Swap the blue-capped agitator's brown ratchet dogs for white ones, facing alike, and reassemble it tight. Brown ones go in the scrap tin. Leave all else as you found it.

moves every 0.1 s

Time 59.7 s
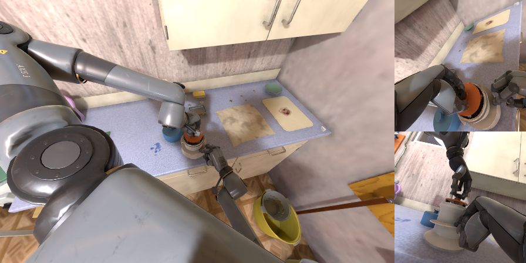C554 R509650327440554559493423564000t524544581i524550625m506544575r487540567e565625203 L500625341500600499463499407026t517475624i525434625m506431625r487460567e413532320 E530554

L499501501500445501500t500495500i500500499
L499500501501443501500t500495500
L499500501501443502500t500499500m500501500
L499501501500443502500t500493498i500505499m500505499r500500499
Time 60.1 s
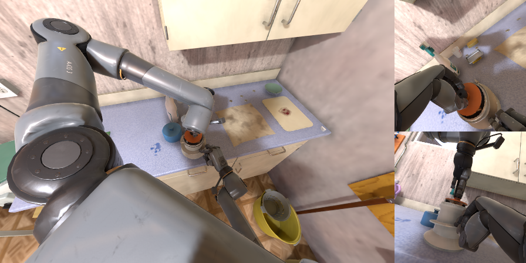C554 R509650327440554559493423564000t524544581i524550625m506544575r487540567e564625203 L500625341501600500544500410024t517472624i525433625m506429625r487460567e433537334 E530554

L498501501500443501500t501486495i499509498m500508497r500500497
L498500500500443501500t502482494i499510497m500508497e525515510
Re500501500 L498500500500444501500r500500497
L499500500500444501500t502482495i499510497m500507498r500500497e510511503
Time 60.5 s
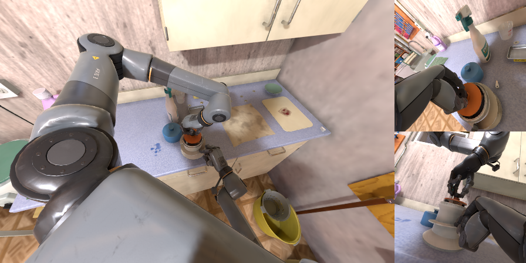C554 R509651327440554559493423564000t524544581i524550625m506544575r487540567e564625203 L499625340500600500597500475020t517470623i525434624m506433624r487460564e444545339 E530554

L500500500500444501500r500500497
L500500500500443500500r500500497
L499500500500443500500
R501506500 L499501500500444500500r500500497
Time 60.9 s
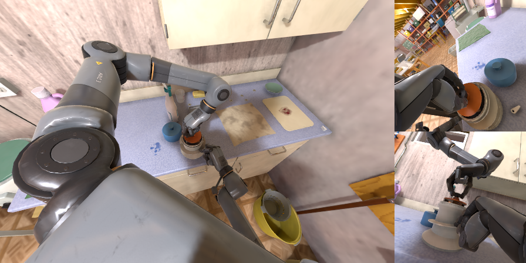C554 R509649327440554559493423564000t524544581i524550625m506544575r487540567e565625202 L499624340500600500582500557020t517470623i525434624m506433624r487460560e443548339 E530554

L501500499500444500500e477503493
L501500499500444500500
R501506500 L501501499501444500500r500499498
L501501500500444500500
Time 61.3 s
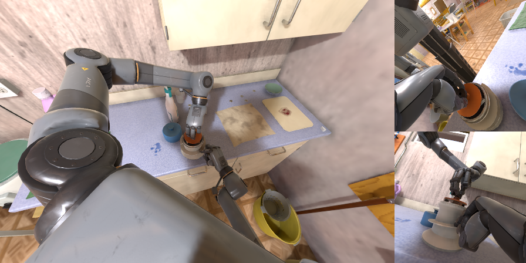C554 R510650327440554559493423564000t524544581i524549624m506544575r487540567e565625203 L499625340500600501512500599020t517470623i525434624m506433624r487459558e431550334 E530554

L501501500500444500500
L501501500500444500500r500498499
L502501499501443500500
L502500499501443499500
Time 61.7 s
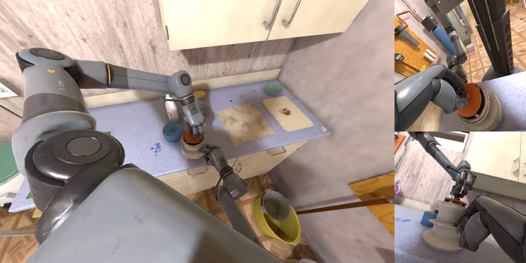C554 R510650327440554559493423564000t524544581i524549624m506544575r487540567e565625203 L500625340499600500433499574020t517470623i525434624m506433624r486457556e415545324 E530554

L502500500500445499500
L502500500500450499500
Ri500496498 L502500500501455500500
Ri500496498 L502500500500466499500
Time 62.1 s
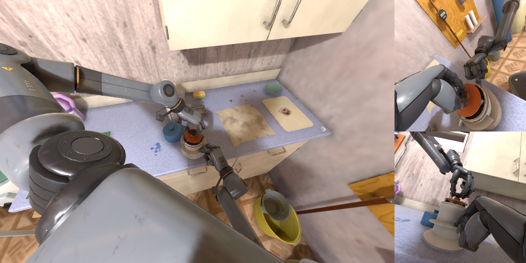C554 R510650328440554559493423564000t524544581i524549624m506544575r487540567e565625203 L500625340499600500400499507020t517470624i525434624m506433624r486457556e405537313 E530554

Ri500496498 L503499500500484499500
Ri500496498
Ri500496498
Ri500496498
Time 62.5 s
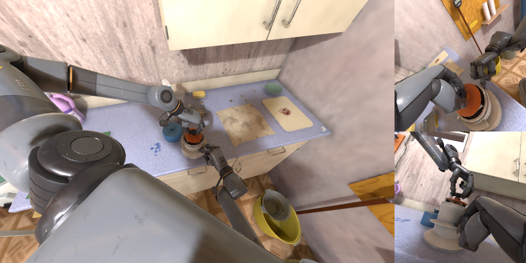C554 R510650327440554559493423564000t524544581i524550625m506544575r487540567e565625203 L500624340500600500400500492020t516470624i525434624m506433624r486457556e404536311 E530554

Ri500496498
Ri500496498 Lt501491498i500505499m500503499
Ri500496498 L501500500500501500500t500501500i500501500m500501500
Ri500496498 L501500501500502500500i500499500m500499500
Ri500496498 L501500501500503500500t500501500i500498500m500498500
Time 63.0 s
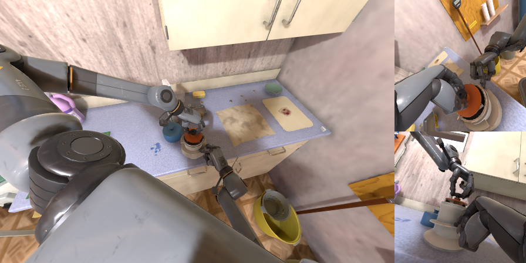C554 R510650327440554559493423564000t524544581i524550625m506544575r487540567e565625203 L500624340500600500400500494023t516473624i525434625m506433624r486457556e405536311 E530554

L501500500500505500500t500501500i500497500m500497500
L500500500500509500500i500496500m500496500
L500501500500522500500t501509499i501492500m500492500r500502504
L500501501500540500500t501512499i501491500m500492500r500501505e512512518
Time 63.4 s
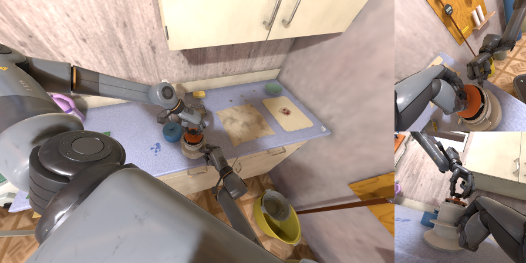C554 R510650328440554559493423564000t524544581i524550625m506544575r487540567e565625203 L500624340500600500401500512031t516476624i526429625m506428624r486457557e405538313 E530554

Ri500495498 L500501501499551500500t501509499m500495500r500501505
L501500501499555500500t500504500m500498500r500501506
L500501501500556500500r500501505
L500501501500556500500t500499500r500501505
